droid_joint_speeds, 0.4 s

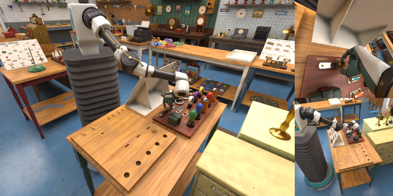R joints 17 50 48 82 -94 -115, 310 -544 28, 0 0 -100, 15 99 0, 14, tips 8 27 125, 23 66 125, 7 45 70, -10 42 62, -22 41 56. Torso joints 445. Base. Camera -219 -1184 597, 43 74 -51, 87 -50 1

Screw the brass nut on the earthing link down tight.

[0.00, 0.00, 0.00, 0.00, 0.00, 0.00, 1.00, 0.013, 0.034, -0.003, -0.005, -0.034, -0.007, 0.000, 0.000, 0.000, 0.000, 0.000, 0.000, 0.000, 0.000, 0.000, 0.000, 0.000, 0.000, 0.000]
